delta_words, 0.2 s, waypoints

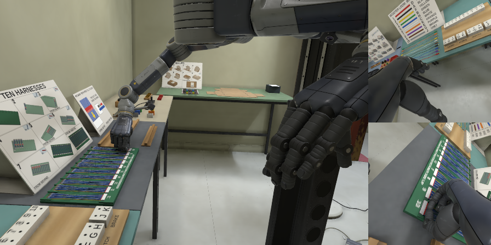R -214 409 939, 0 100 0, -4 0 -100, 0, tips 17 38 107, 19 51 108, 6 44 74, -10 40 66, -22 39 59. L 169 136 296, 0 100 0, 94 0 33, 96, tips 15 12 123, 21 -106 124, 4 -106 125, -13 -107 122, -28 -104 102. Base. Camera 411, 1 28 96, 100 -4 0

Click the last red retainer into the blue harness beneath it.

R right 2 near 1 tipaway 0t500505500i500499500m500500500r500500500l500500500 L near 1 tipaway 0 B500500500
